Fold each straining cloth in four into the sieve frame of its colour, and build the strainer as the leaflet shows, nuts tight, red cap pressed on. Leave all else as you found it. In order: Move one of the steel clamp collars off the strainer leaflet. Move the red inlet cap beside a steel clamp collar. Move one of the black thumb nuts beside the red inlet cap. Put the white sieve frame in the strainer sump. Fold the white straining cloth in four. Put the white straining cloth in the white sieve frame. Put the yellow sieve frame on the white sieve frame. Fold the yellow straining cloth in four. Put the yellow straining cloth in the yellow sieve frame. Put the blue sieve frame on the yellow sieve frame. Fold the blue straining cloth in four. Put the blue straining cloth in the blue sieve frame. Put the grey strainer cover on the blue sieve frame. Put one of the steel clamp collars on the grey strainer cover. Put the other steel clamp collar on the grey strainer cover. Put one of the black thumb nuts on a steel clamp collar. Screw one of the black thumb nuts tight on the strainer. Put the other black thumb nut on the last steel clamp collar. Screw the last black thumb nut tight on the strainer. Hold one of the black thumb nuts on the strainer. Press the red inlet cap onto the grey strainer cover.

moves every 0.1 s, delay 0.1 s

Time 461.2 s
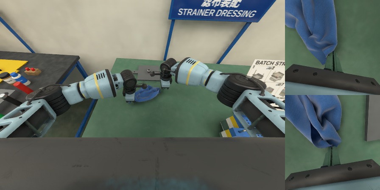C555 R538643360500600500502500600002e585570302 L485642335501600500498500400002e417580298 E500554

R498476497 L502476501
R499478497 L501478501
R499482498 L501483500
R499488499 L501488501
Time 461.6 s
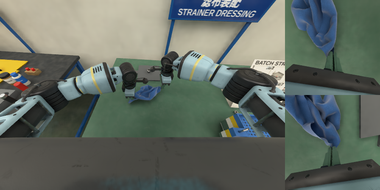C555 R537632359500600500502500600002e588564303 L485632336501600500498500400002e417575300 E500554

R499492499 L501492501
R499497499
hold
hold
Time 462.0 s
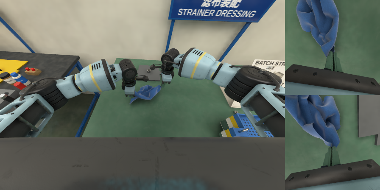C555 R537630358500600500502500600002e589563303 L486630336501600500498500400002e417574300 E500554

hold
hold
hold
R500501500
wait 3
R500495498500501500500 L500495500
R500489496 L499488501500501500500
R500480494500501500500 L498480502500502501500
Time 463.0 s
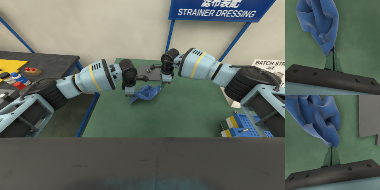C555 R537629358500600500503500600002e590562303 L486628336501600500498500400002e417573300 E500554

R499474492500502500500 L498474503
R499468491 L498468504500502500500
R499466489500502499500 L497465504500502500500e498480505
R499463489500503499500 L497464504500502500500e499478505
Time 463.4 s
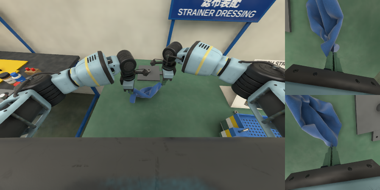C555 R536619355500600500505500600002e593558302 L485618337500600500495500400002e416569302 E500554

R498463489 L497464504499502500500
R499463489499502500500 L497463504499502500500
R499464489 L497463504500502501500
R499464488500501500500 L497463504e500471504
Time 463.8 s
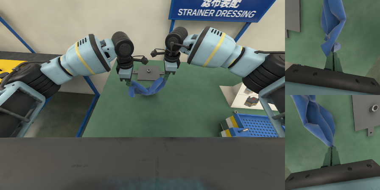C555 R536602350500600500508500600002e596551302 L484602339500600500492500400002e416560304 E500554

R500463488500501500500 L498463504500501500500e499466503
R501463488 L498463505e499465501
R500463488 L497463505e501467500
R500464488e502477497 L497464504e502466498
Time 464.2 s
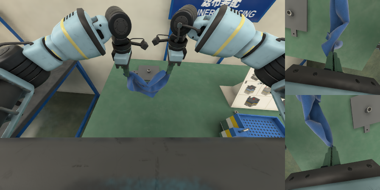C555 R536584344500600500509500600002e598541301 L482584341500600500491500400002e416542305 E500554

R500464489e502471495 L498464504e503469498
R500469490e502474495 L498468504e504477498
R500477491e501479496 L498476503e503482498
R500482495e501482496 L499482503e502483497
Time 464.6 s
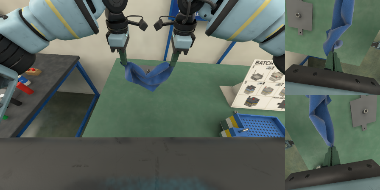C555 R536570340500600500509500600002e599530299 L481569343500600500491500400002e418531304 E500554

R501488497e500487497 L499489502e502487498
L500495501e500493498
L500499500
hold
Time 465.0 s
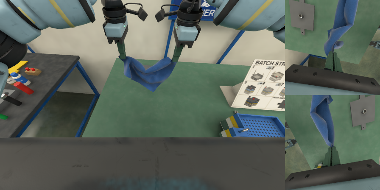C555 R536565339500600500509500600002e599527298 L481565344500600500491500400002e418528303 E500554

R500500500
hold
hold
hold
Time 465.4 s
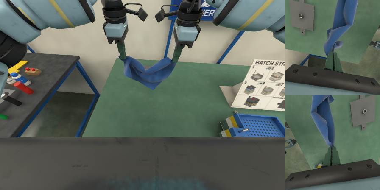C555 R536565338500600500509500600002e599527298 L481565344500600500491500400002e418528303 E500554

R500499500
hold
hold
hold
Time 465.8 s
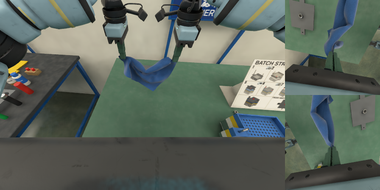C555 R536565338500600500509500600002e599527298 L481565344500600500491500400002e418528303 E500554

hold
hold
R500504502 L500504502
R500509505 L501509505501500500500
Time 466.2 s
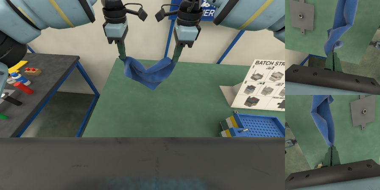C555 R536565338500600500509500600002e599527298 L481565344500600500491500400002e418528303 E500554

R500515508501500500500 L501515508
R501519511502500500500 L501519511501500500500
R502524513502500500500 L501524513502500500500
R502527514502500500500 L502527514
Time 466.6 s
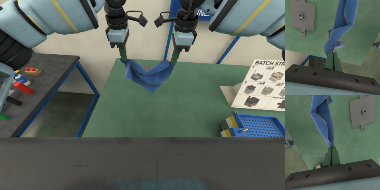C555 R536572342500600502509498600002e599531299 L481572348500600501491501400002e419533304 E500554

R501528513502500500500 L501528513502500500500
R501527511502500500500 L501527511503500500500
R500526505502500500500 L501526505
R499525498503500499500 L500525497502500499500e492510499
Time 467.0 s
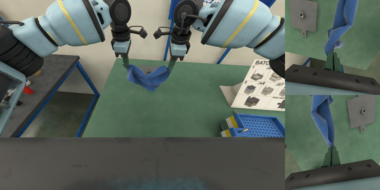C555 R537584347500600504509496599002e599537300 L482584353499600505491505401002e420539305 E500554

R499525489 L499524489502500499500e488508498
R499523483502500500500 L498523483502500500500
R499522479 L498523480502500500500
R498522478501501500500 L498522479
